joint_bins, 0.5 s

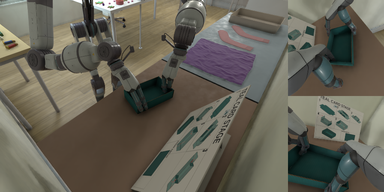R joints 36 25 -31 114 6 -74 54, 677 -87 39, 14 22 -96, 98 -19 10, 119, tips 24 -24 146, 31 131 153, 7 129 155. L joints 83 42 -80 97 71 -62 -6, 682 110 45, -13 22 -97, -48 84 26, 51, tips 21 -10 153, 22 -109 154, 9 -54 93. Torso joints 496. Base. Camera 1136 -378 596, -57 41 -71, 57 82 2

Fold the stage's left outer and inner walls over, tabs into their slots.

129 128 128 128 128 128 128 255 127 128 128 128 128 128 128 128 128 125 126 127 125 127 132 125 97 128 128 128 128 130 129 128 128 128 127 128 128 128
